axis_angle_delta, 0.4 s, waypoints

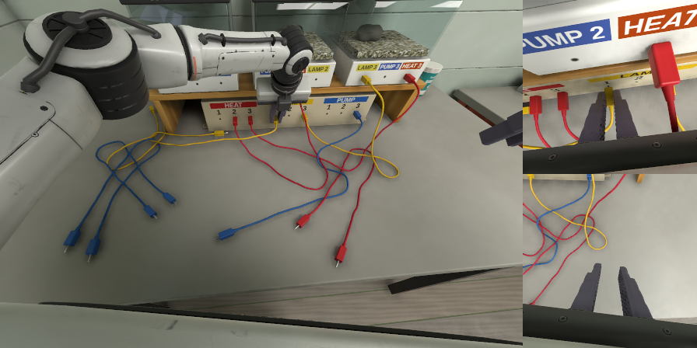R 413 -379 215, 38 0 -93, 0 -100 0, 30. L 665 -5 61, 46 8 -88, 15 -99 -1, 13. Base. Head 4 51. Camera 143 5 416, 63 4 -78, 7 -100 0

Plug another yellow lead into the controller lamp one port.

right position: 0.2 0.0 -0.1; rotation: 0.11 0.99 0.08 0.1
left position: 2.0 0.4 -0.4; rotation: -0.06 -1.00 0.03 2.6; gripper: 0.0
base: 0.0 0.0 0.0
